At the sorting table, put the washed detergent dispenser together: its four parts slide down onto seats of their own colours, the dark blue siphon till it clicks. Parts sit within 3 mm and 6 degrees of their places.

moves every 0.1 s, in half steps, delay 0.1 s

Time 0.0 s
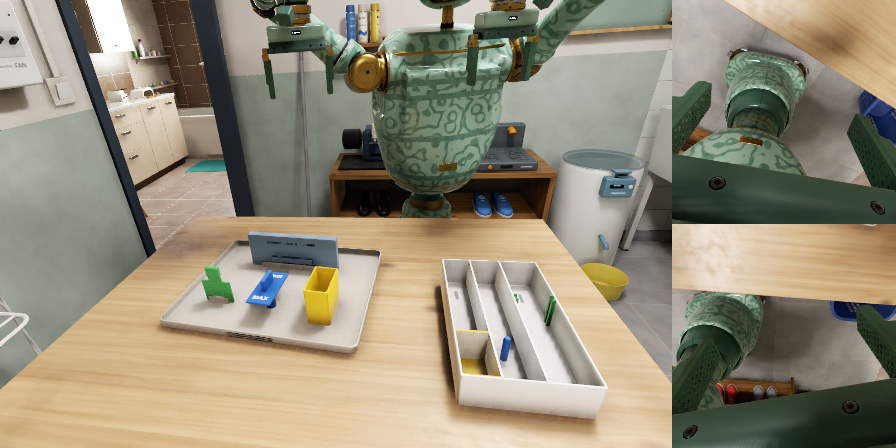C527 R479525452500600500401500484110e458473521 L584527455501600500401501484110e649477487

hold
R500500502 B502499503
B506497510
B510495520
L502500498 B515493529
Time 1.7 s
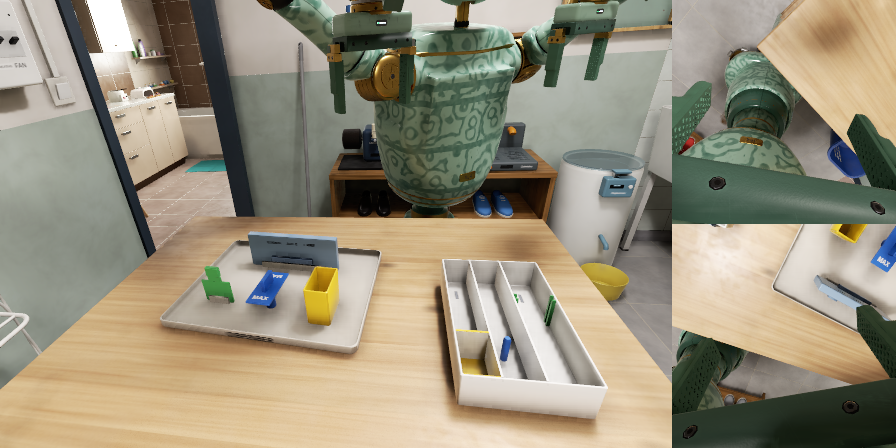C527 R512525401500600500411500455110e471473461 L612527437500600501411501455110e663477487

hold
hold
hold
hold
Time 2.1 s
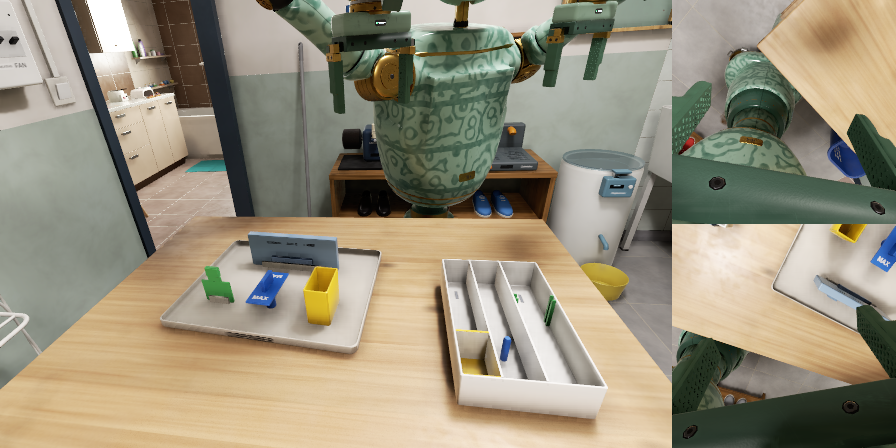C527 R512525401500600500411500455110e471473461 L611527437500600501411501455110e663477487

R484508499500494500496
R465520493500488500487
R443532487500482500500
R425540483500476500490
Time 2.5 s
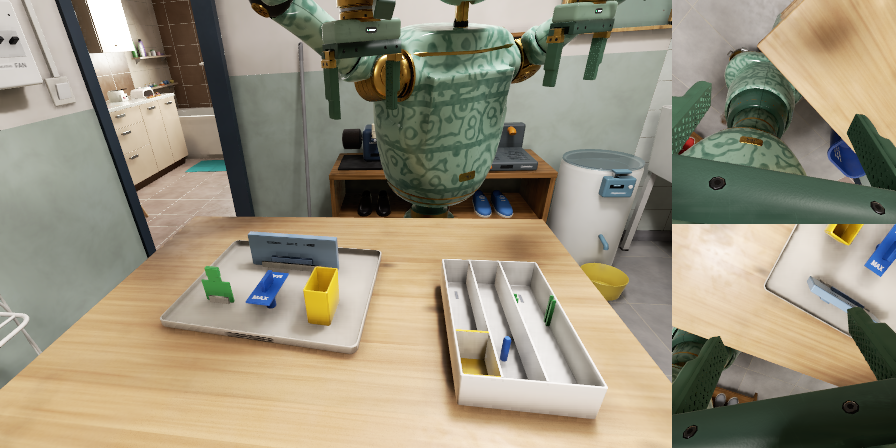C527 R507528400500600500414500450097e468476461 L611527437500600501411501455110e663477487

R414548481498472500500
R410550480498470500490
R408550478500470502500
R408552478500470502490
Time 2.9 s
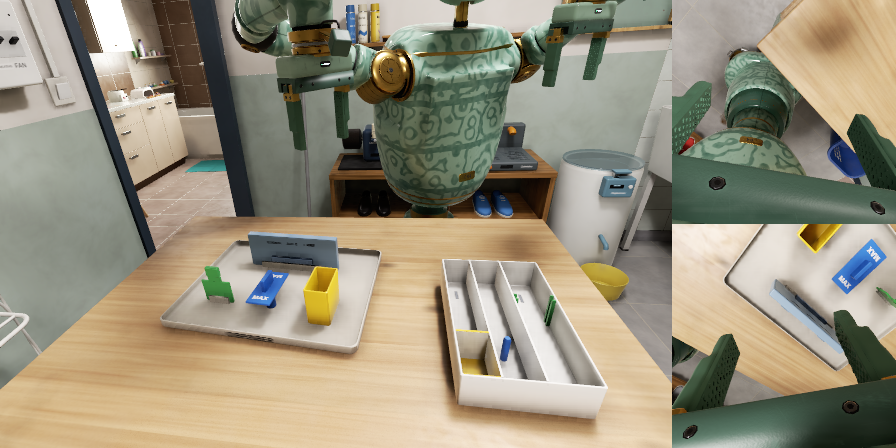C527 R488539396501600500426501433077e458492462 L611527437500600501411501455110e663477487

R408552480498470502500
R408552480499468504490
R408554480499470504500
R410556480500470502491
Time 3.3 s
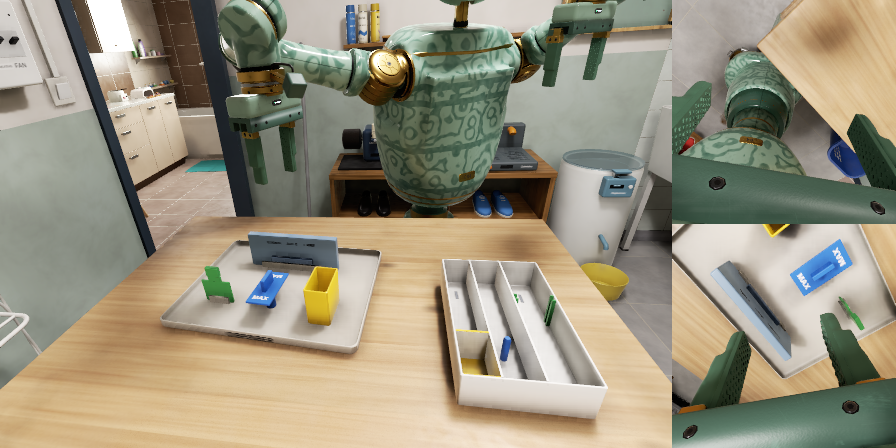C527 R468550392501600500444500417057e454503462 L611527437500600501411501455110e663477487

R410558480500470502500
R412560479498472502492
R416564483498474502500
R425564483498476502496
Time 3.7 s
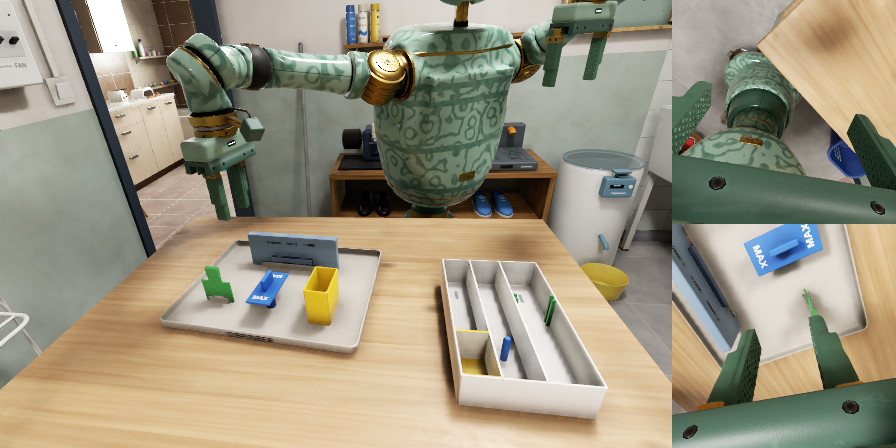C527 R449564388501600501463501407040e453510460 L611527437500600501411501455110e663477487

R439560487498480502500
R456554491498486502500
R475540496
R490526500498498502500
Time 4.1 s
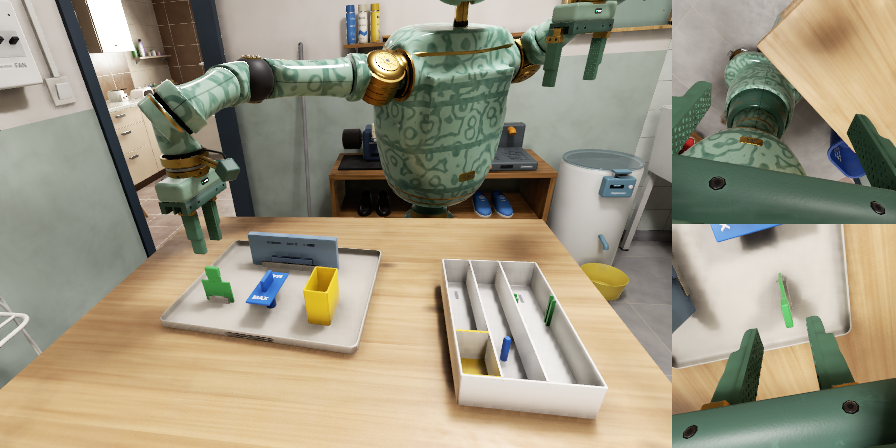C527 R438577385501600501475501403036e454516456 L611527437500600501411501455110e663477487

R496512501
hold
hold
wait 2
R501514504500500500496
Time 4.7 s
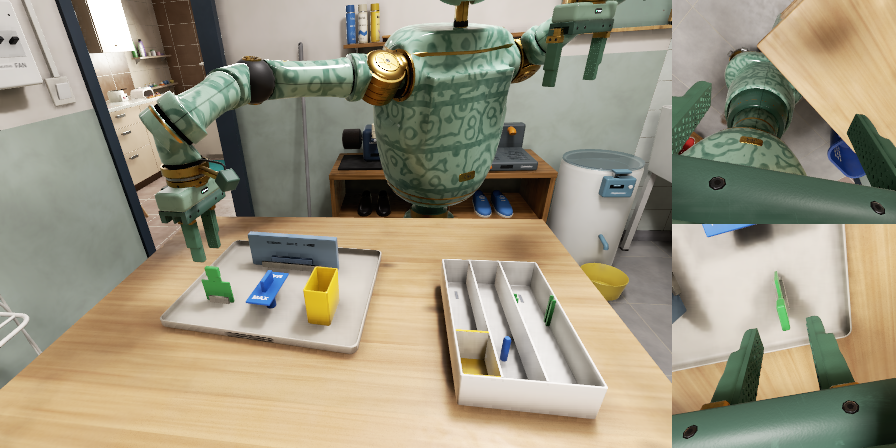C527 R437579385500600500475500403036e454517455 L611527437500600501411501455110e663477487

R501530506500500498489
R499542504
R498544502500500500497
R500536502
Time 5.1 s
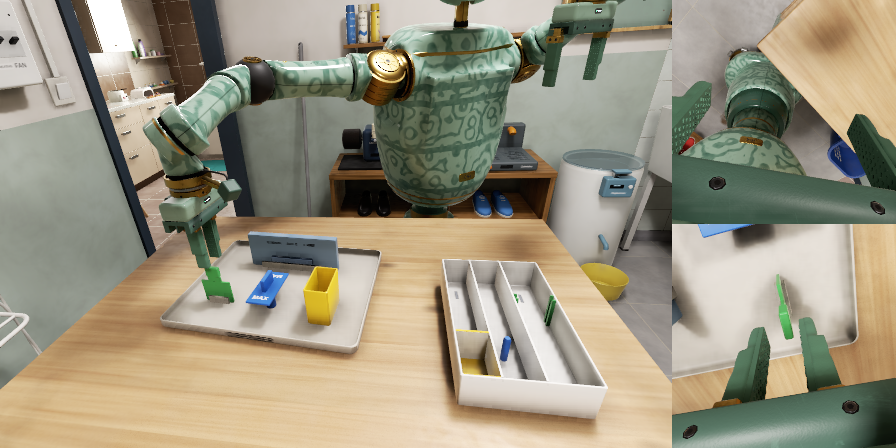C527 R437585386501600500475500403025e454517455 L611527437500600501411501455110e663477487

R500524502
R500510502
hold
hold
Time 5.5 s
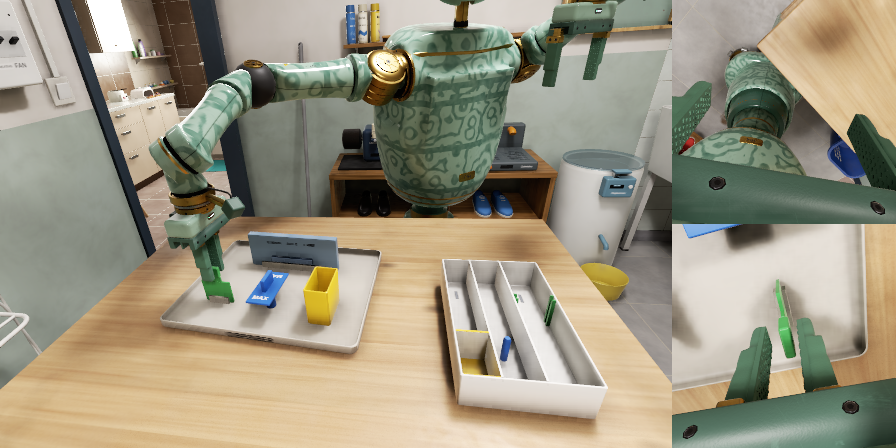C527 R437591386500600500475500403022e455518454 L611527437500600501411501455110e663477487

R500500500500500500478
hold
hold
hold
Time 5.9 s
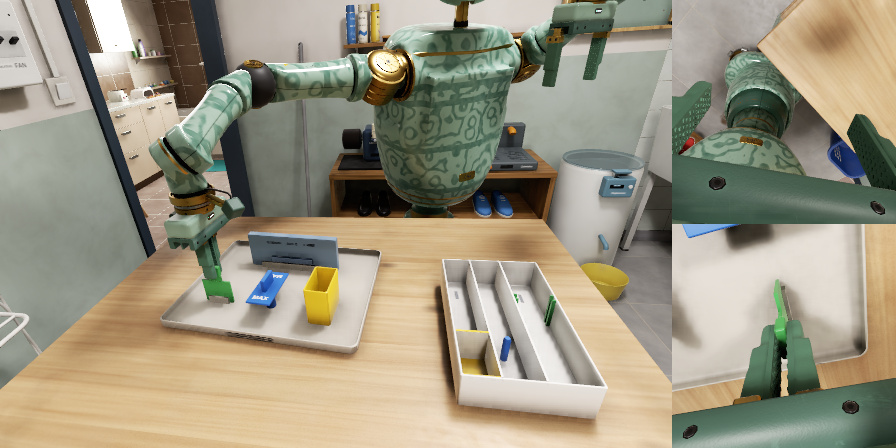C527 R437591386500600500475500403007e455519454 L611527437500600501411501455110e663477487

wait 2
R500478502
R500454502
R504428501500502500500
R512410498500508500500
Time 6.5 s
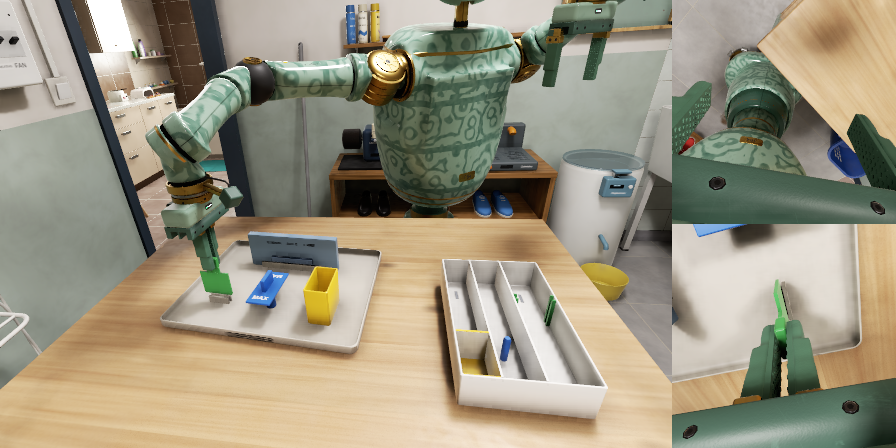C527 R438582386500600500475500403007e454516456 L611527437500600501411501455110e663477487

R538414494500526500500e497494509
R567432490500546500500e500498502
R587462484500558500500
R597488485500564498500
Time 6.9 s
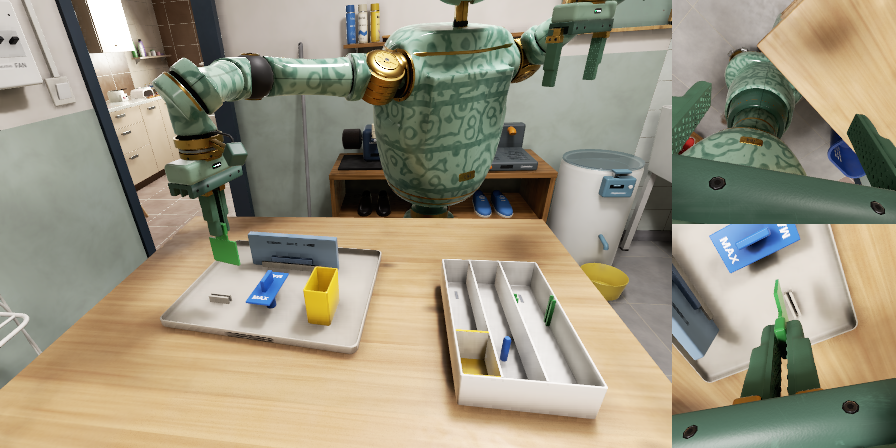C527 R447568384499600499453499412007e454515457 L611527437501600501411501455110e663477487

R600498482499566496500
R601498484499566496500
R601500484500566498500
R598500483500566498500
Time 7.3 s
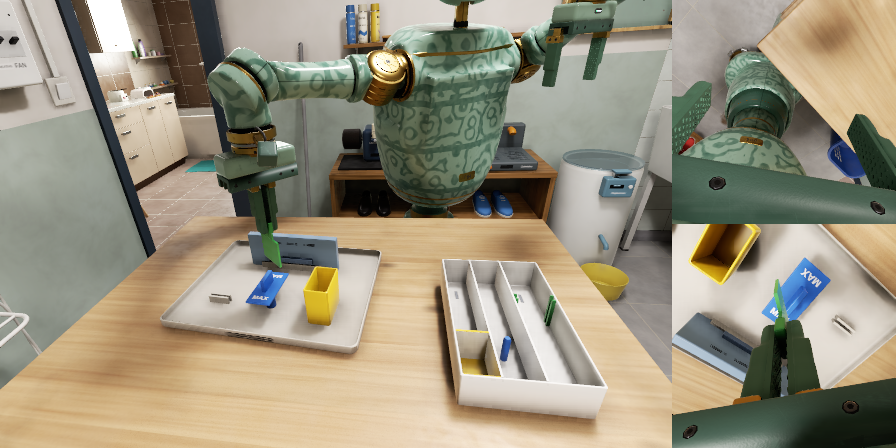C527 R471567380499600499414499450007e456519451 L611527437501600501411501455110e663477487

R598500483500566498500
R598498483500566498500
R599498485500566498500
R599498485500566498500
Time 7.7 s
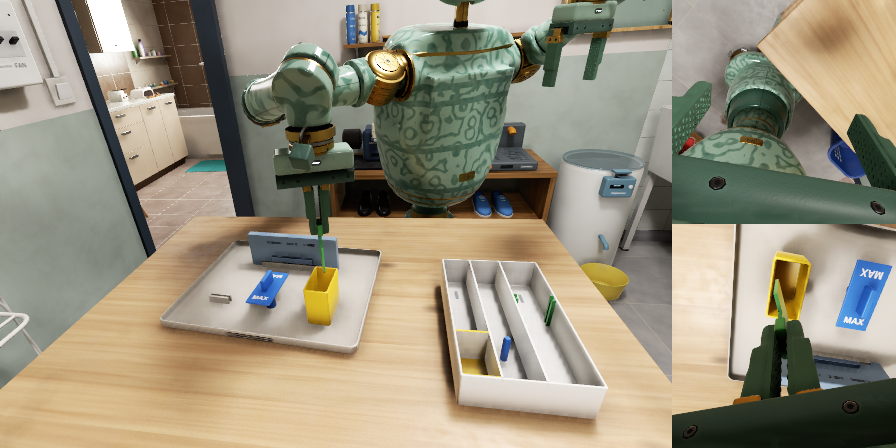C527 R490567376499600499401499490007e461527443 L611527437501600501411501455110e663477487

R597498483500568498500
R598498483500568498500
R599500485500566498500
R597500485500566498500
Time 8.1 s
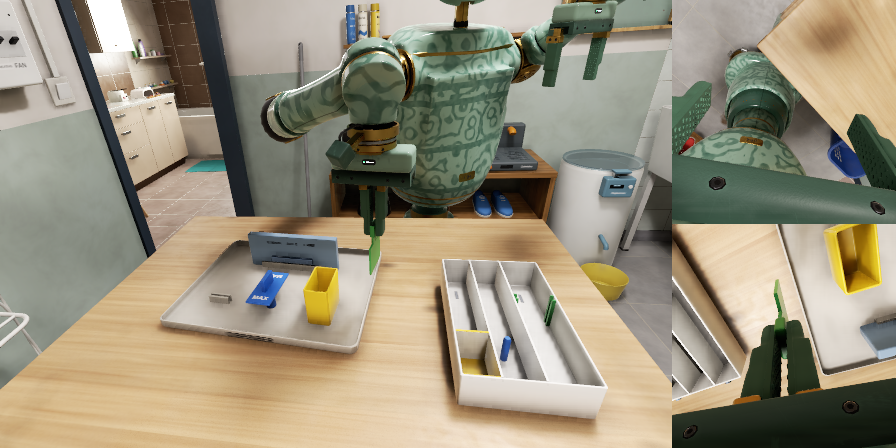C527 R511567372499600499408499539007e472533432 L611527437501600501411501455110e663477487

R597498483500566498500
R598498483500566498500
R599498485500566498500
R595498485500564498500e563478466
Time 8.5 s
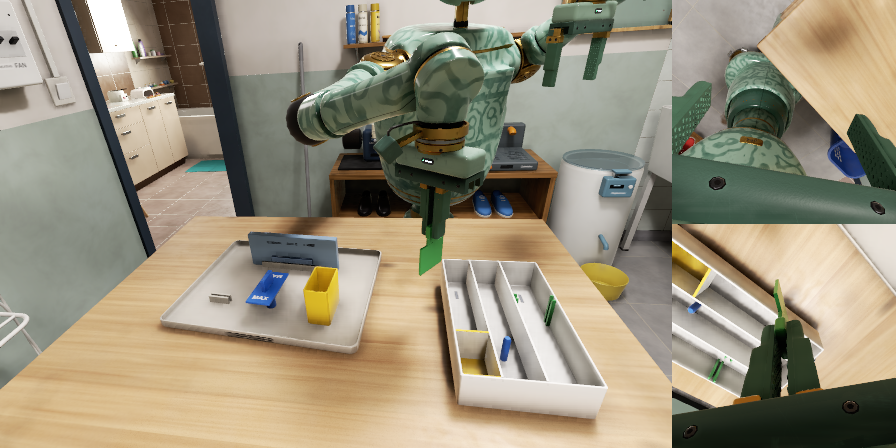C527 R533568368499600500437499578007e486532422 L611527437501600501411501455110e663477487

R581498487500556498500e558474471
R567498490498546498500e546478481
R562502492500540498500e540456484
R560502493500538500500e541422488
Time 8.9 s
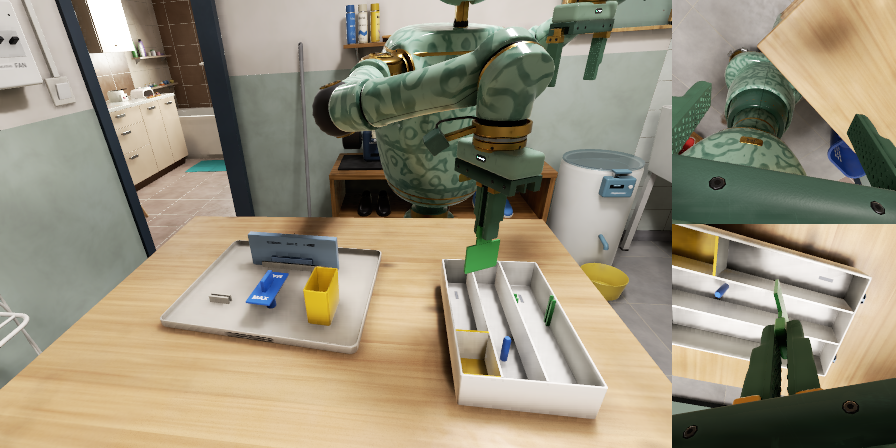C527 R550567365499600500472499596007e498528415 L611527437500600501411501455110e663477487

R560502493500538500500e549402492
R558502493500538498500e561396499
R551510490500538498500e569416501
R545524489500536498500e573444503 Le500500500
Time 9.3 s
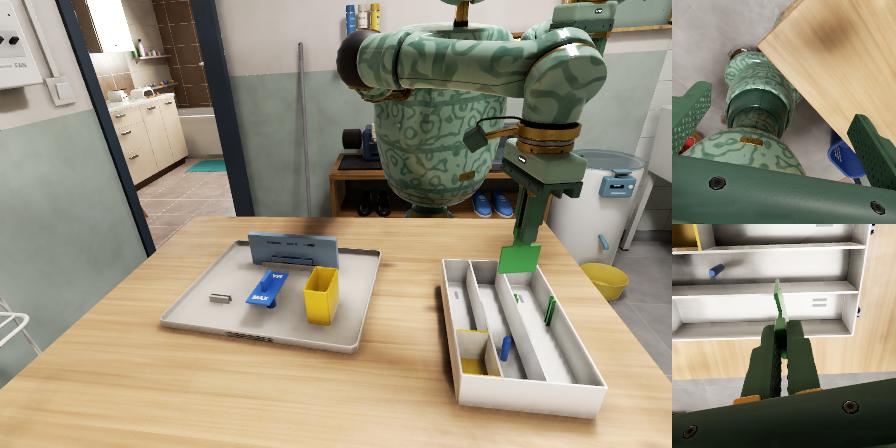C527 R563568363498600501501499600007e510509413 L611527437500600501411501455110e663477487

R535532492500526500500e555474502
R518530497498512500500e528496500
R504522501e506504499
R498508502500500498500e498502498
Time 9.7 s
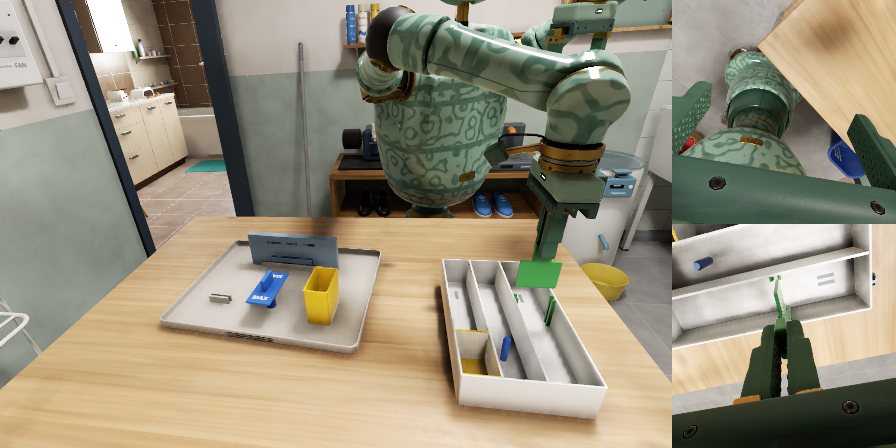C527 R569574361498600500517500599007e522502413 L611527437500600501411501455110e663477487

R498502502
hold
hold
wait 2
R500502498
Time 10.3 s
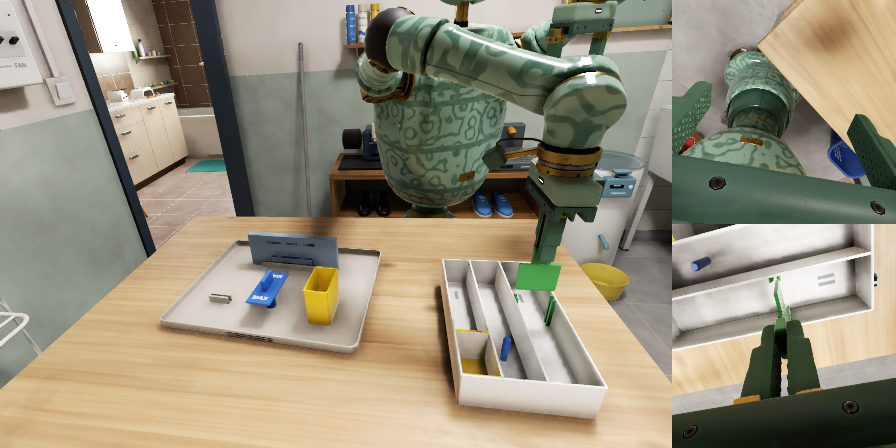C527 R568575361499600501516500599007e522502413 L611527437500600501411501455110e663477487

R499508496
R499510496
R500510498
R500508500
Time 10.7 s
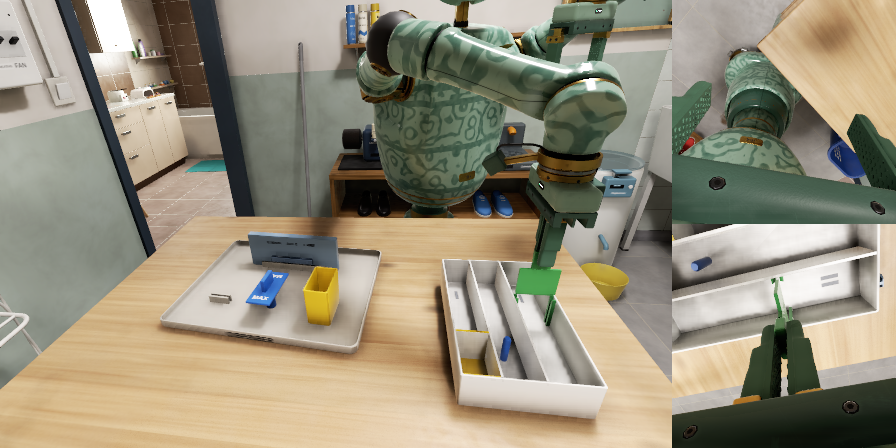C527 R568577361499600501516499599007e523504413 L611527437500600501411501455110e663477487

R500508500e499512496
R500510500e497514496
R500512502
R500510502
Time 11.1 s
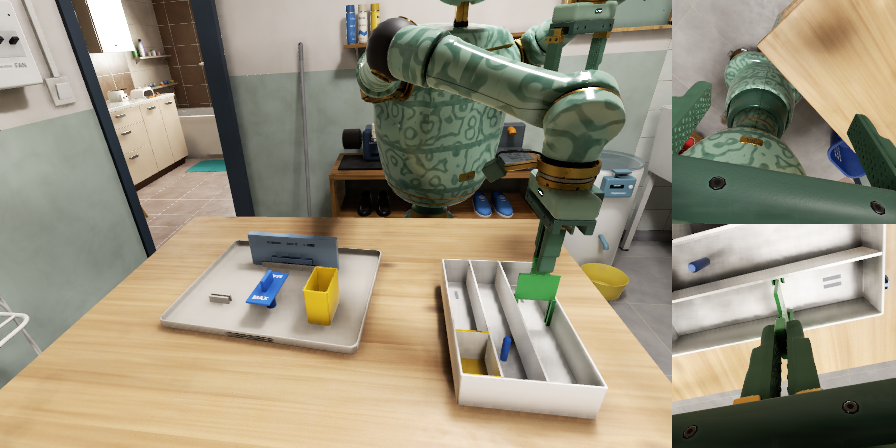C527 R568579360499600501516500599007e522506412 L611527437500600501411501455110e663477487

R500508502
R500510502
R500510500
R500510500
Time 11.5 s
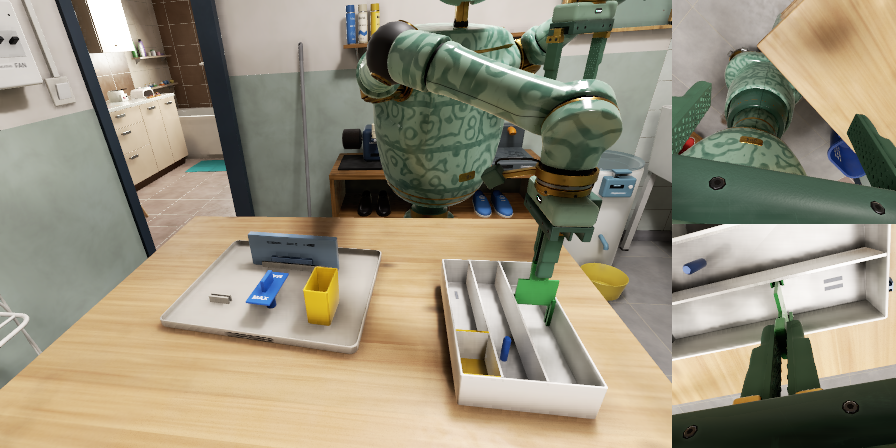C527 R569582361499600500516500599007e522507412 L611527437500600501411501455110e663477487

R500510502
R500510502
R498510502
R498510500
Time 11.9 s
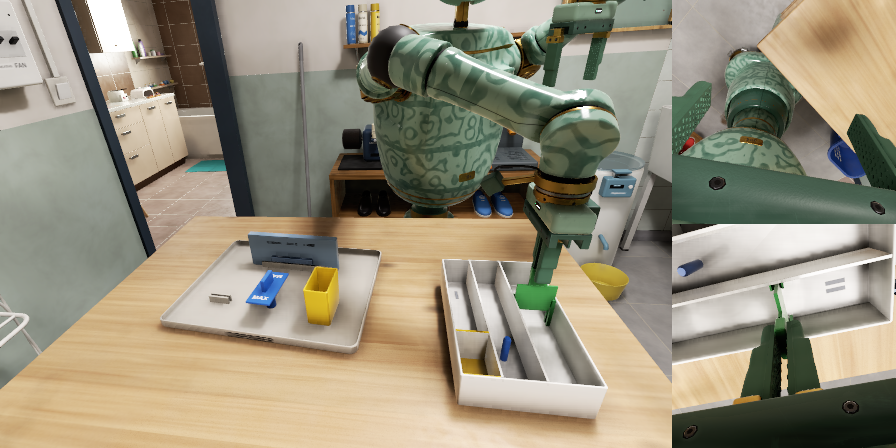C527 R569584361499600501516500599007e523508412 L611527437500600501411501455110e663477487

R500510500
R500510502
R500510502
R500510500
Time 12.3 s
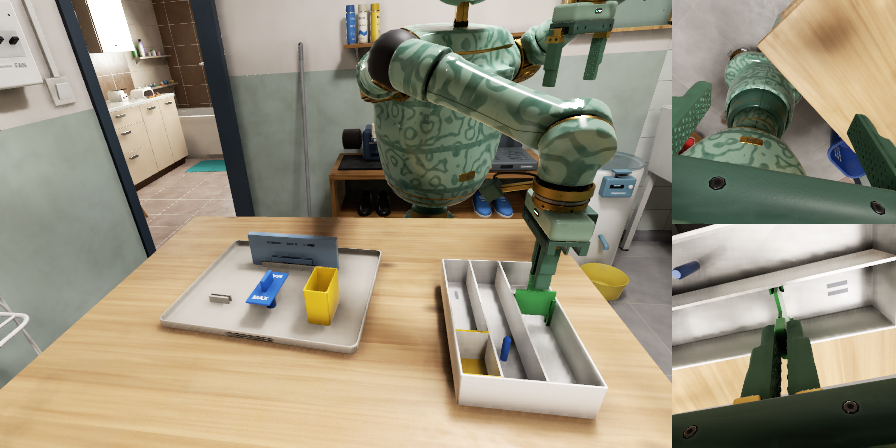C527 R568587361499600501516500599007e523510412 L611527437500600501411501455110e663477487

R500508500
R500508502
R500510502
R500510502
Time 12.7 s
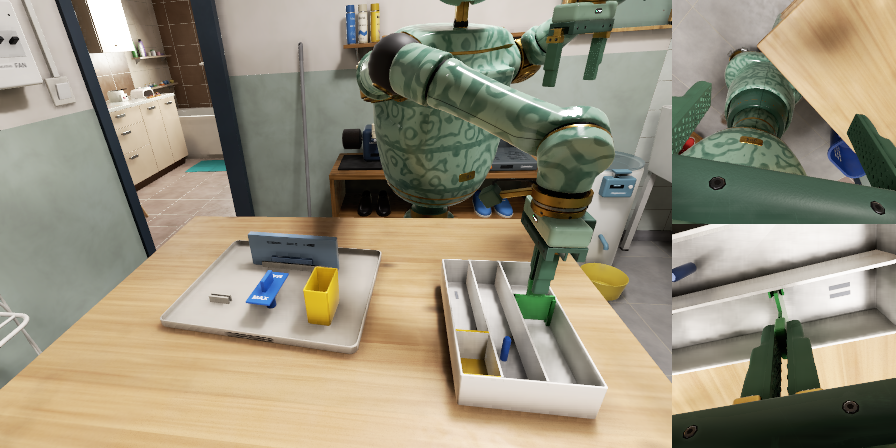C527 R569589361499600501516500599007e523511411 L611527437500600501411501455110e663477487

R500510500
R500510500
R500498502
hold
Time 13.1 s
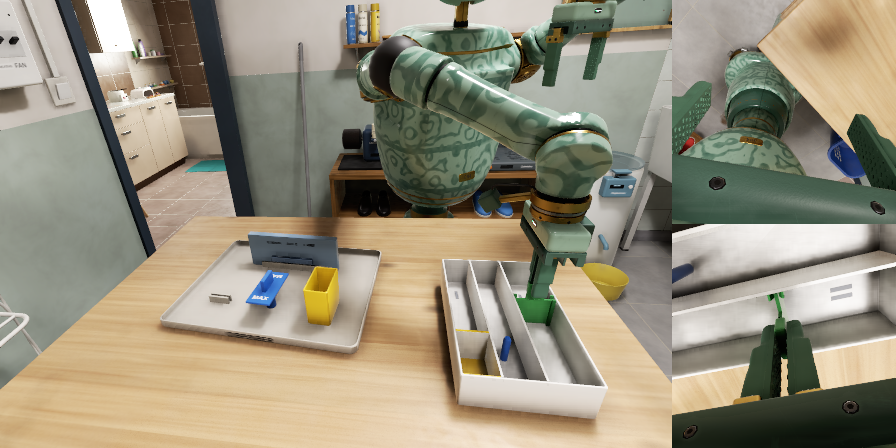C527 R569590361499600500516500599007e523512411 L611527437500600501411501455110e663477487

hold
hold
hold
hold
R500500500500500500513
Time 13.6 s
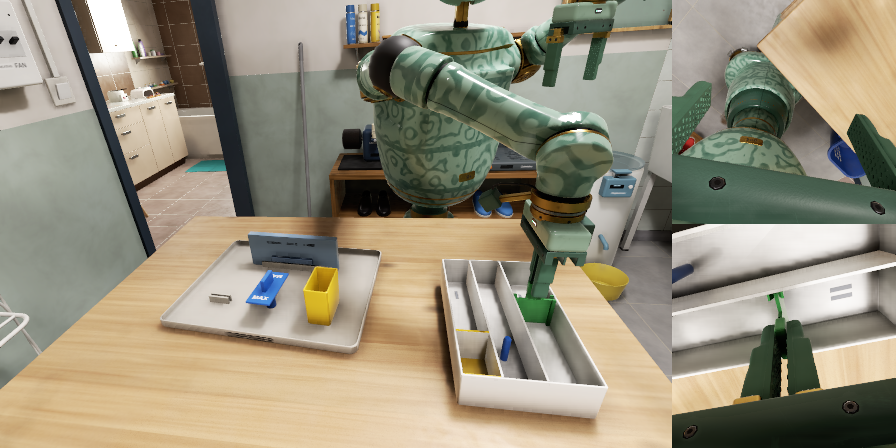C527 R569590361499600500516500599007e523512411 L611527437500600501411501455110e663477487

hold
hold
hold
hold
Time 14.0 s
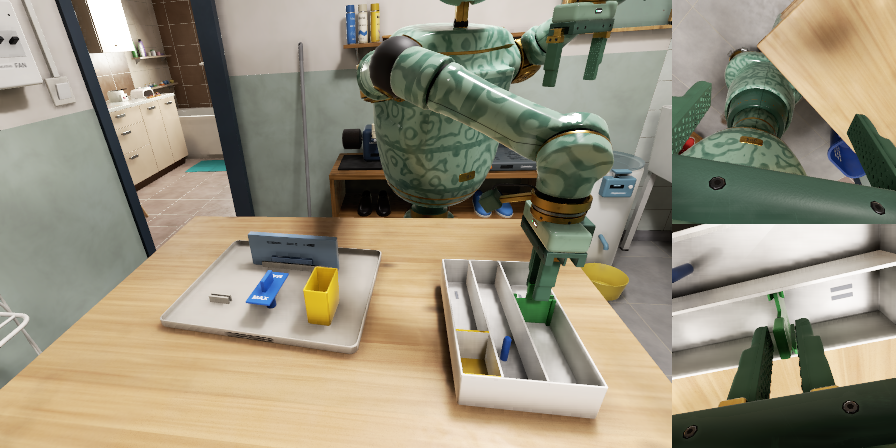C527 R569591360499600501516500599020e524512411 L611527437500600501411501455110e663477487

hold
R498496500
hold
R498498502
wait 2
